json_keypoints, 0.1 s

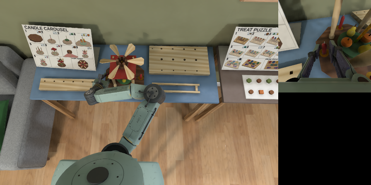R 740 111 65, 79 -22 -57, -26 -97 1, 28. Base. Camera 215 -109 1236, 33 1 -94, 2 -100 0
{"arm": {"points": [644.6, 136.7, 133.1, 746.0, 134.0, 64.6, 733.5, 87.3, 64.9]}, "base": [0.0, 0.0, 0.000]}

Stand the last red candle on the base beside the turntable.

{"arm": {"points": [626.4, 143.2, 147.1, 727.8, 140.6, 78.6, 715.3, 93.9, 78.9]}, "base": [0.0, -0.1, 0.000]}
